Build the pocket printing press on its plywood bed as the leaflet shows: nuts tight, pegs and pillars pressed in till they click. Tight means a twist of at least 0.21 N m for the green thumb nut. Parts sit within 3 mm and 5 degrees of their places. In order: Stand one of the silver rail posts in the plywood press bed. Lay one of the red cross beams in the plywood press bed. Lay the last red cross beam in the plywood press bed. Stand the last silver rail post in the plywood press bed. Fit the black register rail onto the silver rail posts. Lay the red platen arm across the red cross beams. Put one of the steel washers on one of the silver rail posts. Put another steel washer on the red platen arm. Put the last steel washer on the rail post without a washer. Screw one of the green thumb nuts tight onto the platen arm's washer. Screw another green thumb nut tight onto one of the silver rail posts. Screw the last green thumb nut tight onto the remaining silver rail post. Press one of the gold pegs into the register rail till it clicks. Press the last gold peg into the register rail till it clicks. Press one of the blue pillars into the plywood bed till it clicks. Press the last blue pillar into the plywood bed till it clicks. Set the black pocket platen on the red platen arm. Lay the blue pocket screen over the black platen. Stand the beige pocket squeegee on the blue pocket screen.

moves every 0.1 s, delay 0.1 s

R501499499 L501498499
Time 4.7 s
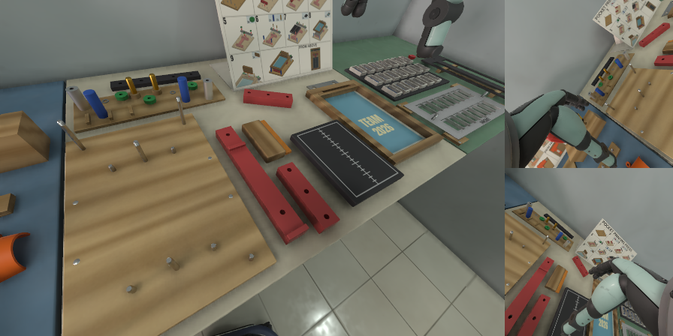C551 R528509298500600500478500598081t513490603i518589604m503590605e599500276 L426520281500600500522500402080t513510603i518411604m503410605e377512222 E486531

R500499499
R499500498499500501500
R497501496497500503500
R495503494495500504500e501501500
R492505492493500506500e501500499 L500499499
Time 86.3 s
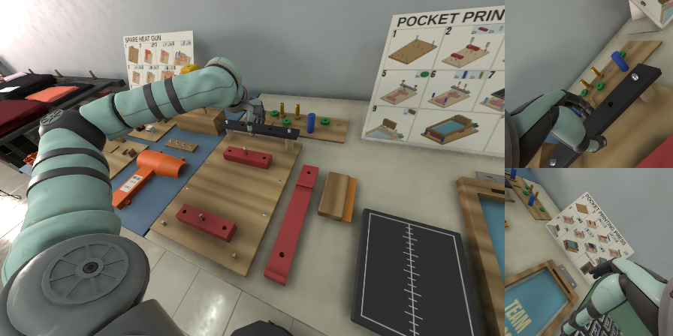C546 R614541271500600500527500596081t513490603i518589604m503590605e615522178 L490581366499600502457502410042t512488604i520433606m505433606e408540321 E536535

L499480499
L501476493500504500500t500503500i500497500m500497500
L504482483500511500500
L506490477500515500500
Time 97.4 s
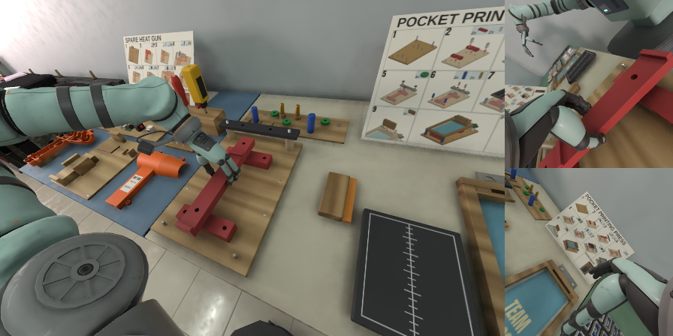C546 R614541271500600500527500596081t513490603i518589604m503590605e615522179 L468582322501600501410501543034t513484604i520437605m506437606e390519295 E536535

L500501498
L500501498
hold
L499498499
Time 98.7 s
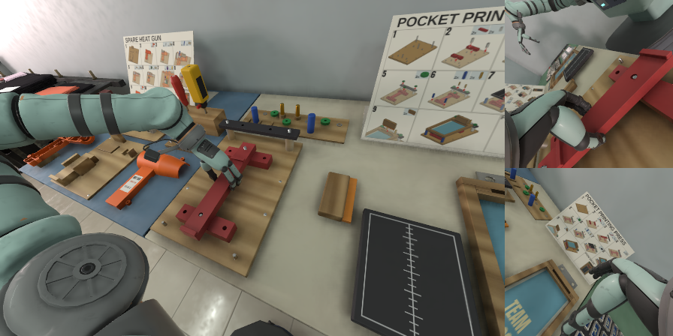C546 R614541271500600500527500596081t513490603i518589604m503590605e615522179 L469587322501600501410501543034t513484604i520437605m506437605e391520296 E536535

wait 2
L499500499t501489498i500505499m499506499
Lt499500500i500501500m500501500
Lt500501500i500499500m500499500
Lt500501500i500498500m500498500
Lt500501500i500498500m500498500
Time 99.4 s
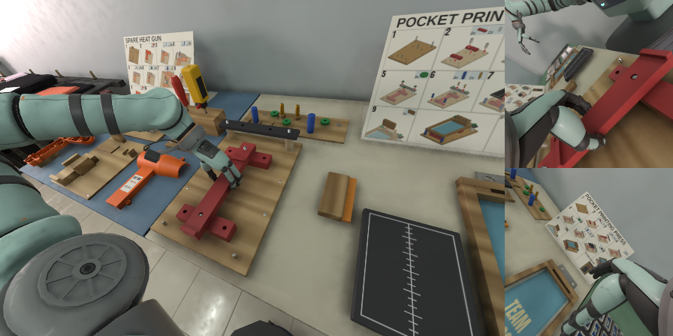C546 R614542271500600500527500596081t513490603i518589604m503590605e615522179 L469587323501600501410500543038t513486604i521436605m506436606e391520297 E536535

Lt500502500i500497500m500497500
Lt500507500i500493500m500493500
Lt500506500i500495500m500495500
hold
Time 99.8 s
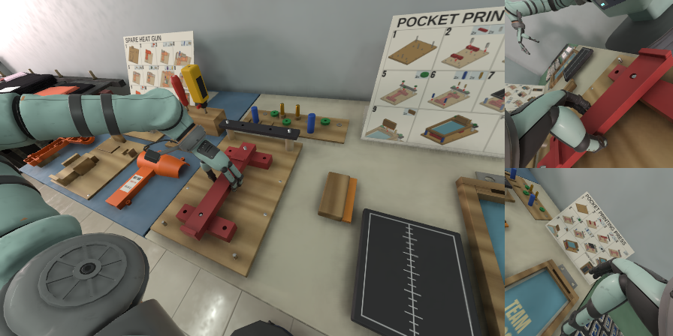C546 R614541271500600500527500596081t513490603i518589604m503590605e615522179 L469587322501600501410500543047t513490605i521430606m506430606e391520297 E536535

hold
L500495499
L500489499i499500500
L500486499
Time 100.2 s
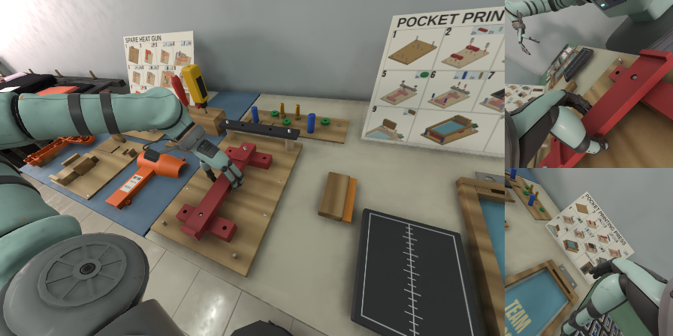C546 R614542271500600500527500596081t513490603i518589604m503590605e615522179 L469586322501600501410500543051t513493604i521429605m506429606e391520296 E536535

L500485499
L499488499
hold
hold
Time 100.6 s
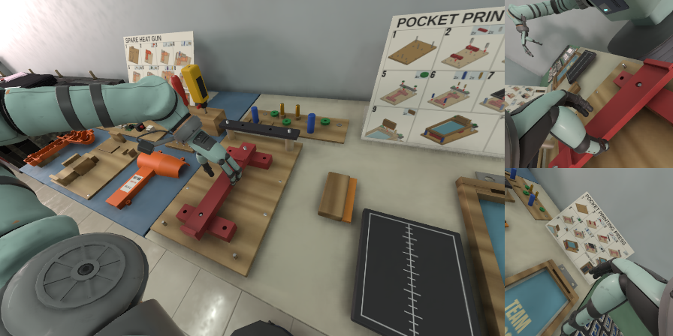C546 R614541271500600500527500596081t513490603i518589604m503590605e615522179 L469581323501600501410500543051t513493604i520429605m506429606e390519295 E536535

L500499499
hold
Li500499500m500501499
Lt500504501i499495501m499511495
Lt500510500i496488500m498526483
Lt500515499i495485499m499530469
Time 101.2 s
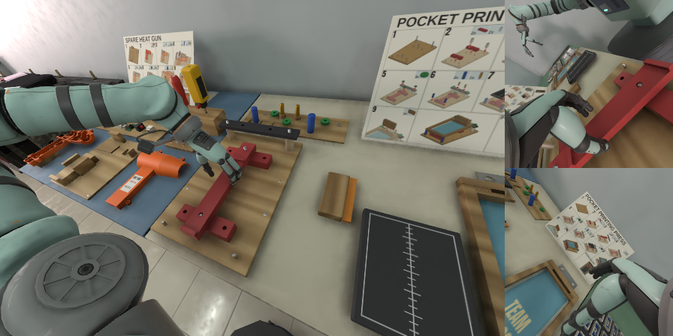C546 R614542271500600500527500596081t513490603i518589604m503590605e615522179 L469581322501600501410500543051t513494605i519427606m505433604e390519295 E536535

Lt500513498i495488497m501521467
Li497494498
Li498498499
Lm500501495
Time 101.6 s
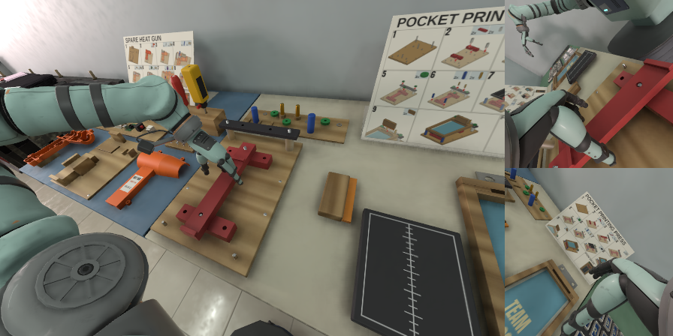C546 R614542271500600500527500596081t513490603i518589604m503590605e615522179 L469581322501600501410500543059t513509604i514412604m505463568e390519295 E536535

Lm500500496
hold
hold
L504488503500498500500
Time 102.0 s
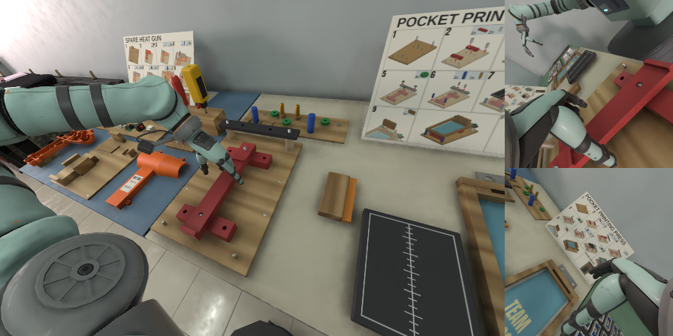C546 R614541271500600500527500596081t513490603i518589604m503590605e615522179 L469581322501600501410500543060t513510603i513411604m505463563e390519295 E536535

L510479509500495500500t500493501i500506501
L520481520500490500500t500489498i500513495
L529487531500485500500t500486493i500517488
L533491536500483500500t500487487i500513488
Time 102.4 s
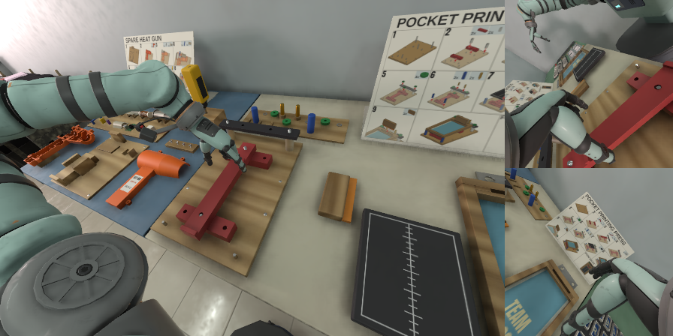C546 R614541271500600500527500596081t513490603i518589604m503590605e615522179 L474575328501600501407500535050t513504604i513419604m505463563e392521299 E536535

L534492536501482500500t500490489i501510492
L535493535501481499500t500490493i501510497
L535493535501481499500t500490497i501510499
L534495535501482500500t501488499i500505500
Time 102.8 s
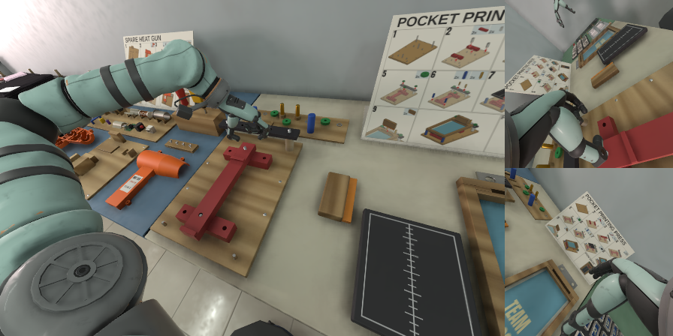C546 R614541271500600500527500596081t513490603i518589604m503590605e615522178 L488572343500600500400500510026t513489591i514436591m505463563e401530313 E536535

L534498536501482500500i500505501e534513526
L535499536502481499500t500501500i500501500e536507522
L535499536502481499500t500501499i501506498m500500498e538508520
L534498535502482500500t500502500i500502500m500500499e541507518
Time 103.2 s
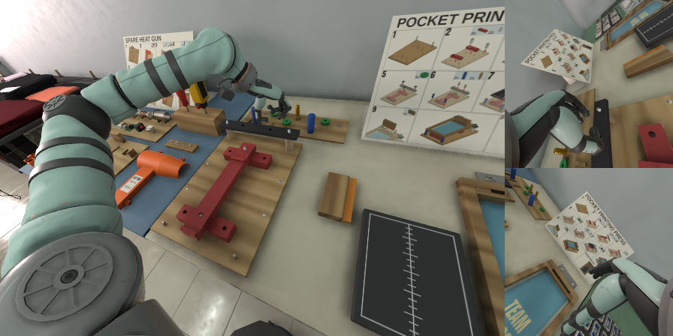C546 R614542271500600500527500596081t513490603i518589604m503590605e615522178 L504571359500600499402500482013t514478590i514443592m505463563e416535324 E536535

L534499536502482500500t500497500m500500501
L534502536502481500500t500498500m500500501
L534507535501481500500t501495499i501505498m500500499
L532513533502483499500t500499500i500500499m500500501
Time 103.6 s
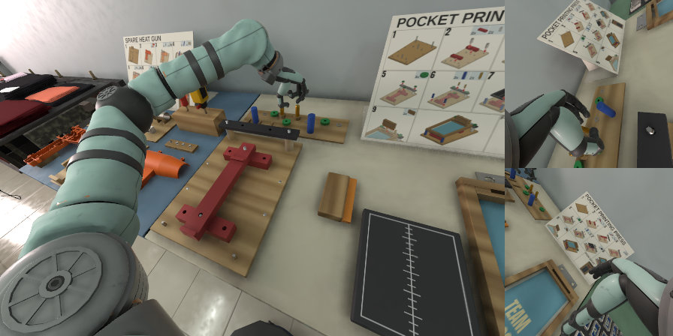C546 R614542271500600500527500596081t513490603i518589604m503590605e615522178 L519572375500600499410499456011t514478590i514445592m505464562e434538331 E536535

L529520530502485500500t500499500i500499500m500500501
L519527520502489500500t500500501m500500501
L509532510502494500500
L502531504
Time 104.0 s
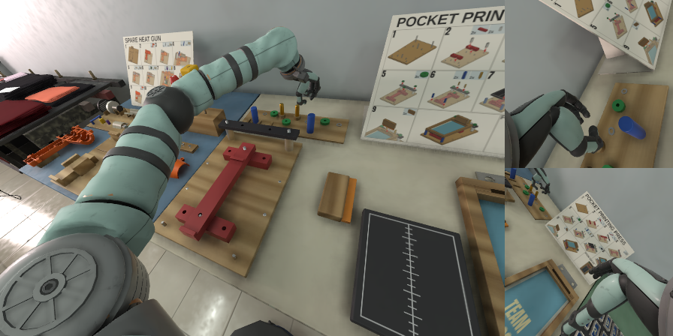C546 R614542271500600500527500596081t513490603i518589604m503590605e614522178 L531581388500600499422499438009t514476590i515445591m505464563e451542332 E536535

L499526500
L499516499
L500506499
hold
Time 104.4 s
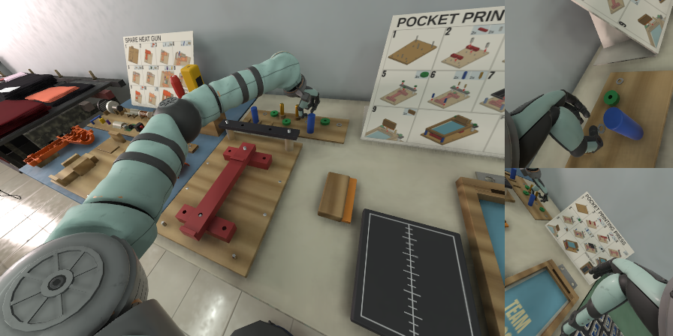C546 R614541271500600500527500596081t513490603i518589604m503590605e615522178 L532592389500600500423500436009t514476591i515445591m505464563e453548332 E536535

L499500499
hold
hold
hold
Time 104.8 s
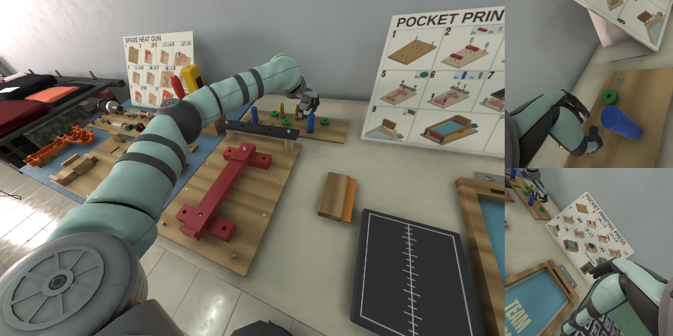C546 R614542271500600500527500596081t513490603i518589604m503590605e614522178 L532593389500600500423500436009t514476591i515445591m505464563e453548333 E536535

hold
L499504498
L499510498
L499513499
L499512500
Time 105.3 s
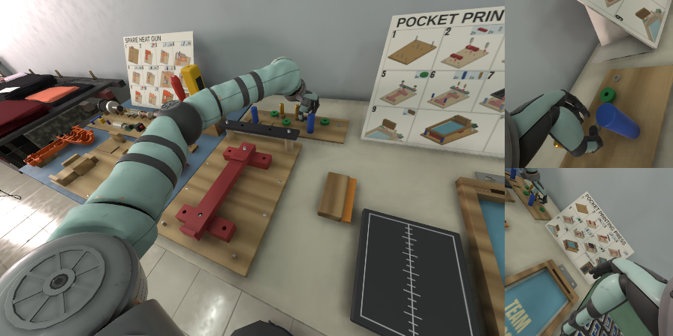C546 R614542271500600500527500596081t513490603i518589604m503590605e615522178 L532595389500600500423500436009t514476591i515445591m505464563e453550333 E536535

L499508499
L499504498
hold
L499503499
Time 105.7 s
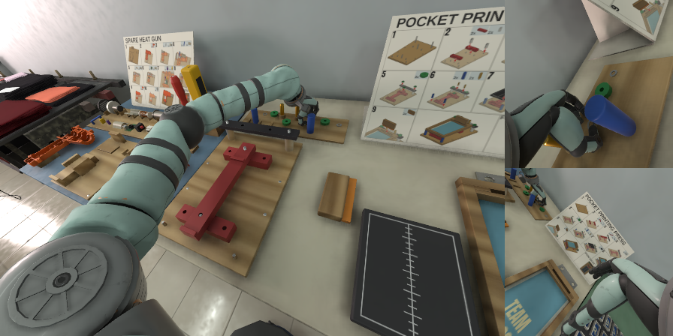C546 R614542271500600500527500596081t513490603i518589604m503590605e615522179 L532599389500600500423500436009t514476590i515445591m505464563e453552333 E536535

Lt501502501i500500502
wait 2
Lt501496500i500504501
hold
Li500504501
Li500504501
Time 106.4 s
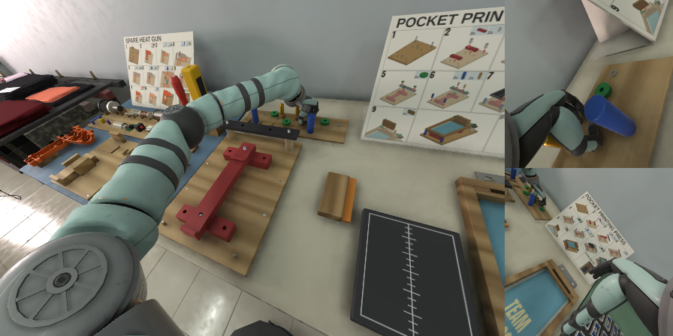C546 R614542271500600500527500596081t513490603i518589604m503590605e615522179 L532599389500600500423500436007t514475590i515447591m505464563e453552333 E536535

Lt500498501
Lt500502500i500500501
Lt500499499i500502499m500500498
Lm500500497
L498501499i500503500
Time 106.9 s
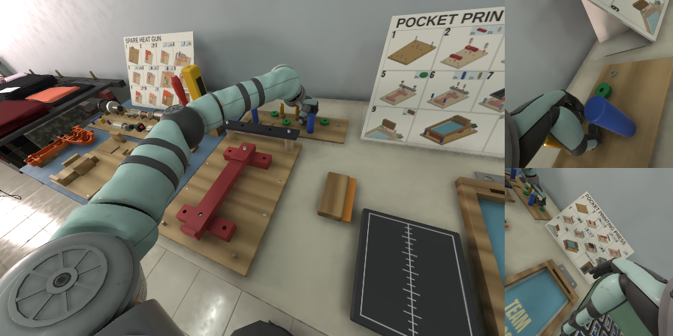C546 R614542271500600500527500596081t513490603i518589604m503590605e615522179 L532599389500600500423500436004t515473590i515449590m505464562e453552333 E536535

L498497499t500498500m500500497
L498493499
L499490499t500497499m500500497e502493500
L499488498t500496499i500503499
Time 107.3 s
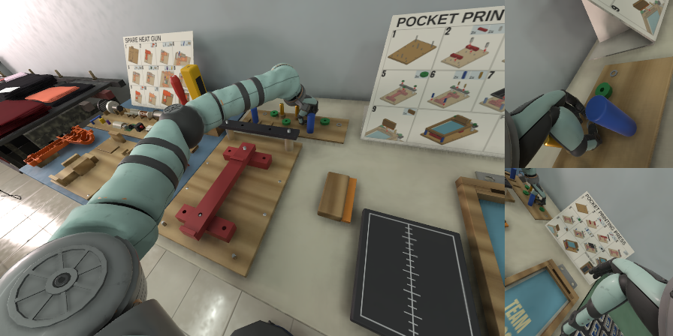C546 R614542271500600500527500596081t513490603i518589604m503590605e614522178 L532598389500600500423500436004t515473590i515450591m505463558e453551332 E536535

L499488498m500500498
L499491499m500499498
L499495499i501504498
L499497499
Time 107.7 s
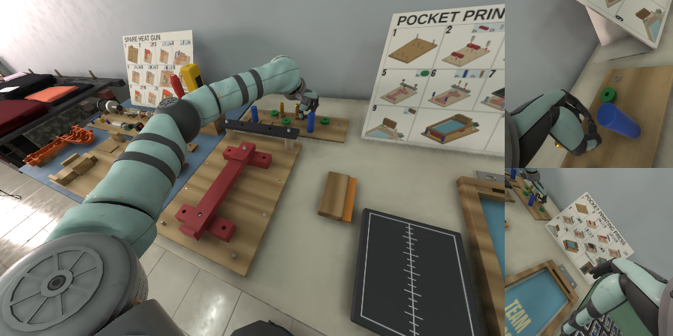C546 R614541270500600500527500596081t513490603i518589604m503590605e614522178 L532594389500600500423500436004t515473590i515450592m505463556e452548332 E536535

hold
hold
hold
L499486499
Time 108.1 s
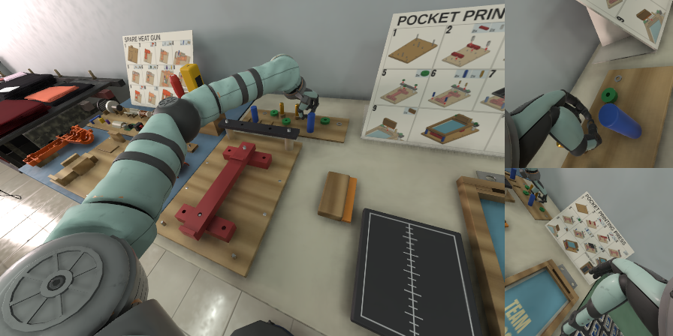C546 R614541271500600500527500596081t513490603i518589604m503590605e614522178 L532593389500600500423500436004t515473591i515450592m505463555e452548332 E536535

L498473498
L489467496500502500500
L478466495500503500500
L465470493500505500500
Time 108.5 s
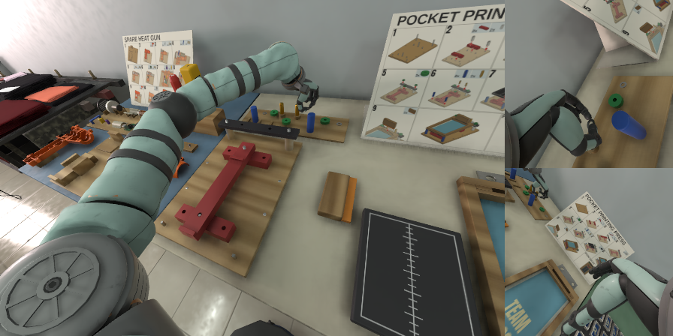C546 R614541270500600500527500596081t513490603i518589604m503590605e614522178 L530584388500600500422500437004t514473591i515450592m505463555e450544332 E536535

L454477491500507500500
L449480490499508500500
L448481489499508500500
L448481489499508500500
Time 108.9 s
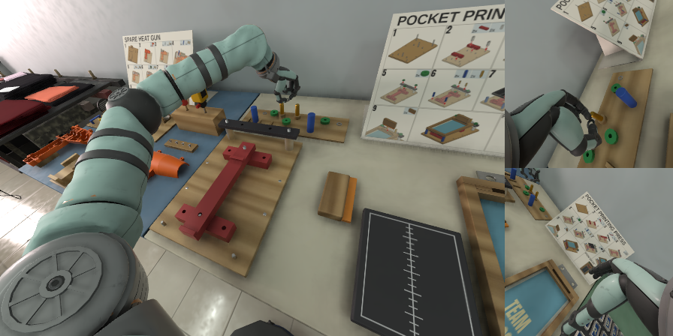C546 R614541271500600500527500596081t513490603i518589604m503590605e615522178 L512574385500600501417501445004t514473591i515450592m505463555e432539330 E536535

L448481490499508500500
L448481490499509501500
L448482489499509501500
L448487489499508500500
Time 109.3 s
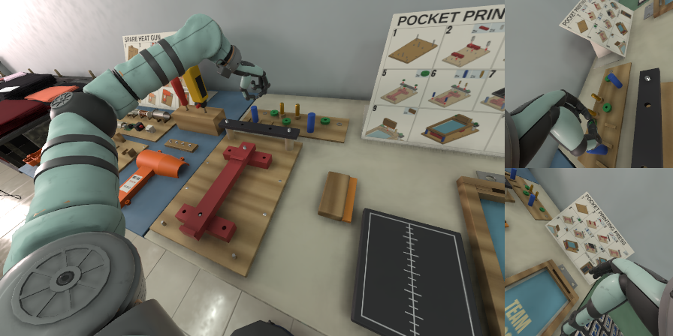C546 R614541271500600500527500596081t513490603i518589604m503590605e615522178 L490566381500600501411501455004t514473591i515450592m505463555e415535323 E536535

L449493490499507500500
L462506492499506500500
L478518495499504501500
L490523498
